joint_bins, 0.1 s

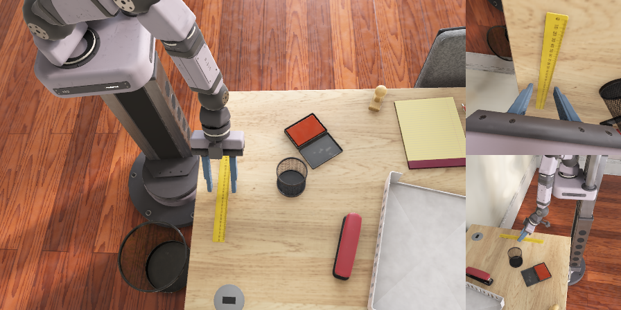R joints -67 56 113 -87 29 -23, 337 313 22, 50 -6 -87, 12 99 0, 54. Torso joints 829. Camera 705 441 986, -43 -9 -90, 3 99 -11

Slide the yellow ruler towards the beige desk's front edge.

129 131 126 126 128 130 108 128
